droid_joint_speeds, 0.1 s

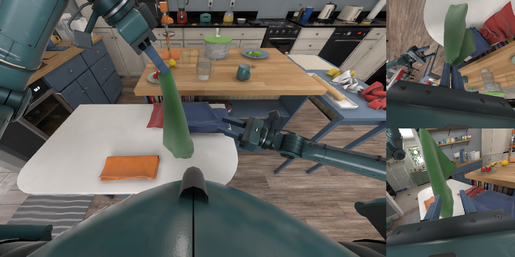R joints 49 70 -80 122 35 16 -155, 420 -107 1068, 47 88 -4, 88 -47 1, 44. L joints 88 34 -50 105 94 -100 9, 444 79 1257, 21 -42 -88, 89 45 0, 5. Torso joints 478. Base. Head 0 49. Camera 107 0 1403, 66 0 -75, 0 -100 0

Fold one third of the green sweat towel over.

[0.00, 0.00, 0.00, 0.00, 0.00, 0.00, 0.00, 0.60, 0.00, 0.00, 0.00, 0.00, 0.00, 0.00, 0.00, 1.00, 0.000, 0.000, 0.000, 0.00, 0.00, 0.00]
